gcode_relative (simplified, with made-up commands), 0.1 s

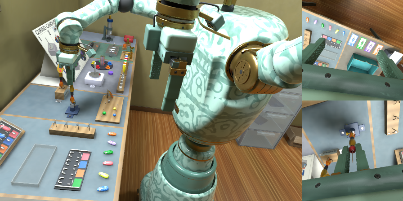R 565 -115 152, 0 0 -100, 17 99 0, 14. L 339 312 382, 0 0 -100, 0 100 0, 110. Base. Camera 456 663 578, -24 -81 -53, -97 18 16

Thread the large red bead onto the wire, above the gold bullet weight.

T1 G91 G1 X0.1 Y0.0 Z-0.5 A-0.2 B0.2 C0.0 S29.1
